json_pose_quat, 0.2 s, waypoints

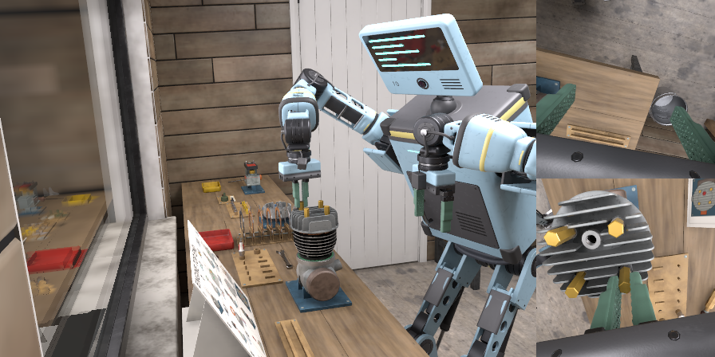R 497 -176 279, 0 0 -100, 96 -26 0, 12. L 389 205 302, 0 -1 -100, 34 94 -1, 110. Base. Camera 1253 958 672, -49 -84 -23, -86 51 -6
{"right": {"position": [0.497, -0.176, 0.279], "rotation": [0.000, 0.795, 0.607, -0.002], "gripper": 0.012}, "left": {"position": [0.389, 0.205, 0.302], "rotation": [0.001, -0.171, -0.985, 0.006], "gripper": 0.110}, "base": [0.000, 0.000, 0.000]}

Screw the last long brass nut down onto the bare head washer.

{"right": {"position": [0.497, -0.176, 0.277], "rotation": [0.000, 0.793, 0.609, -0.002], "gripper": 0.021}, "left": {"rotation": [-0.007, -0.170, -0.985, 0.005]}}
